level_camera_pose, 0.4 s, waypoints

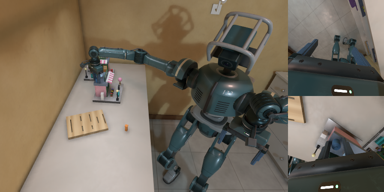R -281 689 1066, 1 100 0, -71 1 70, 39. L 371 514 391, 0 100 0, -73 0 68, 110. Base. Camera 1624, 5 60 80, 100 -7 0
R430672516501600500429501570039 L593628348500600500427500568110 B500500500

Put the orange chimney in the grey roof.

R432661514501600500428500569039
